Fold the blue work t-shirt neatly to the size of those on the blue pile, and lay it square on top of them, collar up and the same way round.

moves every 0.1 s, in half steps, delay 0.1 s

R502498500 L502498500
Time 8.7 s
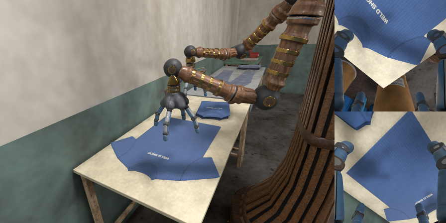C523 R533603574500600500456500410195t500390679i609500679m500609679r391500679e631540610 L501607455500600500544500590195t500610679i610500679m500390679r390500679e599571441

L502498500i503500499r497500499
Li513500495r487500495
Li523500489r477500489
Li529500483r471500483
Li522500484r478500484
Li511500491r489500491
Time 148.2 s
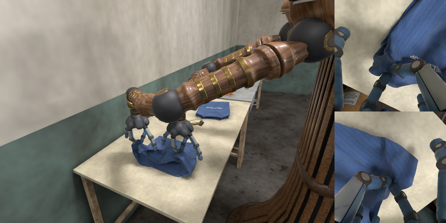C523 R508641458499600500439500421000t500490674i616500677m500508672r384500677e563558546 L451641483500600501562499579000t500511674i616500677m500492672r384500677e497552390

R533468524e508486533 L522468539e496488531
R532466526 L521468537e496488531
R532466526 L521466537e496486531
R532468526 L522466539
R532468528 L522466539
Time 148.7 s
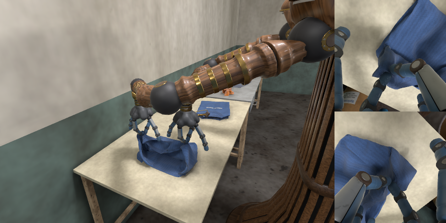C523 R516632465499600500439500421000t500490674i616500677m500506671r384500677e567555556 L456632493500600501562500579000t500511674i616500677m500492672r384500677e495548397

R532466528 L522464540
R532466528 L522464540500498500500
R530466529502498498500 L522464539
R530466529 L522464539500498500500e497480537
R530466529500496500500e517480533 L522464540t500484490e497478539
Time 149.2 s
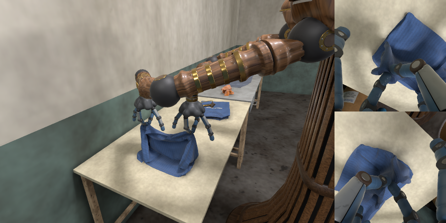C523 R525623473500600501439500421000t500490675i616500677m500506671r384500677e572552565 L462623504500600501561499579000t500511674i616500677m500492672r384500677e495544405

R530464531 L522464540500498500500e500482543
R532464530500498498500 L524464540e502484540
R532464530 L524464540500498500500t500484489m500523483e503484538
R528464531502498498500 L524462538e504484540
R528464531502496500500 L521462537500498500500e504482540
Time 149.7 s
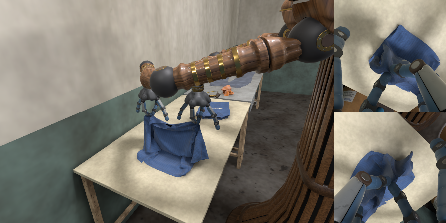C523 R533613481500600500441500419000t500490675i616500677m500506671r384500677e578546575 L468613515500600500559500580000t500511674i616500677m500491672r384500677e495539414

R525470526 L519468535500496500500
R521474522 L516474528
R515480515500498498500 L514480520
R510488508 L508486511
R506494501 L505492505
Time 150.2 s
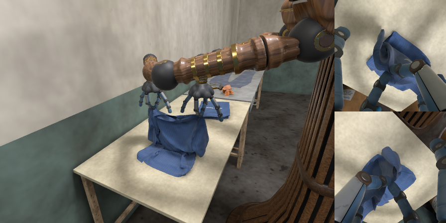C523 R538607487499600500443500418000t500490675i616500677m500506671r384500677e582544580 L471607523500600500558500582000t500511674i616500677m500491672r384500677e495536420

hold
hold
hold
hold
hold
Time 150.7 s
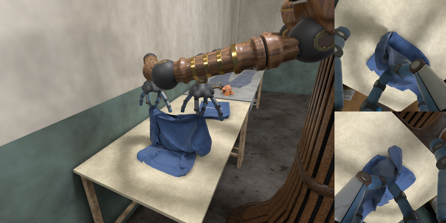C523 R538607487500600500443500418000t500490675i616500677m500506671r384500677e582544580 L471607523500600500558500582000t500511674i616500677m500491672r384500677e496536421

hold
L501498496
R502498498
hold
hold
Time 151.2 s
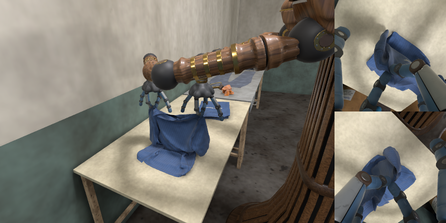C523 R538607487500600500443500418000t500490675i616500677m500506671r384500677e582543580 L471607523500600500558500582000t500511674i616500677m500491673r384500677e495536420

hold
hold
hold
hold
hold
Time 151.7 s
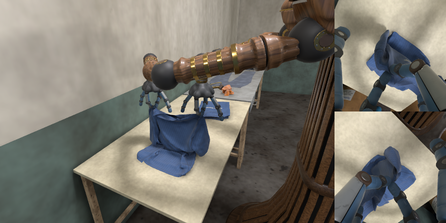C523 R538607487500600500443500418000t500490675i616500677m500506671r384500677e582543580 L471607523500600500558500582000t500511674i616500677m500491673r384500677e495536420

R501494496 L501494496
R500490492 L501488494500498500500
R499480486 L500478488
R498472480 L497468482500498500500
R497462472 L493458473500496500500e492480481
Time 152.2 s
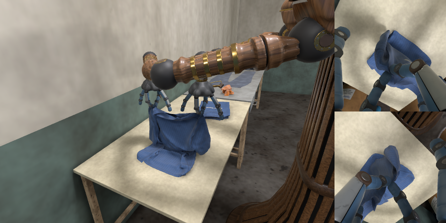C523 R537603484500600500443500418000t500490675i616500677m500506671r384500677e579542578 L471603521500600500557500582000t500511674i616500677m500491673r384500677e495534418

R495454464 L491454465500496500500e490474478
R492452457 L488452462500496500500
R489456455e461468469 L486452460
R489458453e457440470 L485456456500496500500
R487460454m500480485e459436467 L485456454500496500500
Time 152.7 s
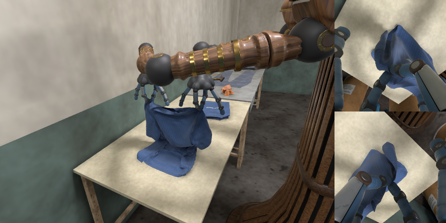C523 R534591473500600500443500418000t500490675i616500677m500506671r384500677e568532570 L466590510500600501554499584000t500511674i616500677m500491673r384500677e491528408

R486462450e464462462 L485460452500496498500
R486466448e468482459 L482464451498496498500
R484470448498502500500e469486457 L480466449496496501500
R481472447496502503500e471486457 L479468447496496503500
R480472441494502503500 L479468445496496503500
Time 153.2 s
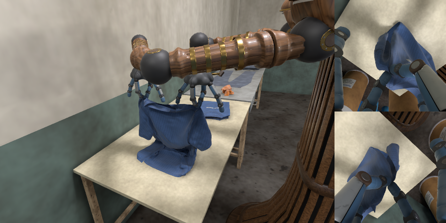C523 R528582459499600499442499418000t500490675i616500677m500506671r384500677e558524558 L460580496499600500551501586000t500511674i616500677m500491673r384500677e490524396

R479474437494502503500 L478470439496496501500
R477474433494502503500 L475472436494496501500e499478464
R476476431494502503500 L473474434494496503500
R474478430494502503500 L472474430494496503500e500468459
R473480426494502503500 L471476426494496503500e503454451
